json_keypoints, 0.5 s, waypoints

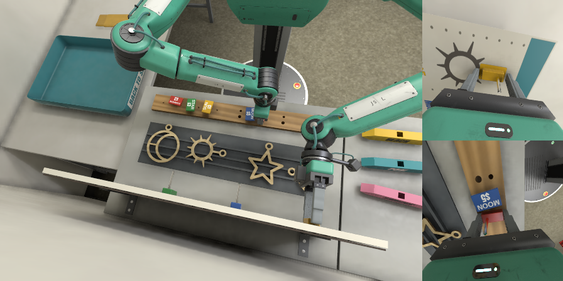R 447 17 31, 0 1 -100, -100 1 0, 47. L 786 166 254, 100 1 0, 0 0 100, 63. Base. Camera 822 23 837, -29 -20 -94, -21 97 -14
{"right": {"points": [446.4, 16.1, 151.5, 480.4, 16.5, 31.6, 413.6, 17.3, 31.3]}, "left": {"points": [666.0, 164.5, 253.5, 785.9, 165.7, 295.0, 786.1, 165.8, 212.3]}, "base": [0.0, 0.0, 0.000]}

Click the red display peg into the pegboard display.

{"right": {"points": [446.1, 14.8, 168.6, 477.2, 14.9, 49.2, 420.4, 15.6, 48.0]}, "left": {"points": [646.7, 163.9, 253.0, 766.6, 165.1, 294.6, 766.7, 165.2, 211.8]}, "base": [-0.1, 0.0, 0.000]}
